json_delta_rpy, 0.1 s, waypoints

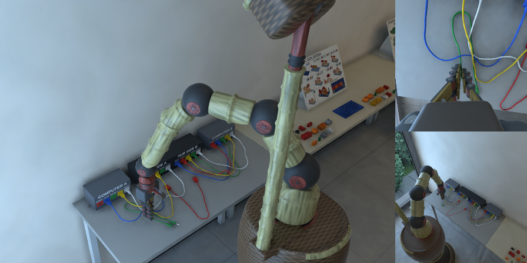R 500 334 47, 1 0 -100, 32 -95 0, 3. Base. Camera -592 879 1423, 65 -46 -61, -57 -82 3

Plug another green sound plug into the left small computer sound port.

{"arm": {"position": {"x": -2.9, "y": 5.4, "z": 0.1}, "rotation": {"roll": 0.4, "pitch": -0.2, "yaw": -11.2}, "grip": 0.00}, "base": {"forward": -0.3, "left": 0.0, "turn_left": 0.0}}
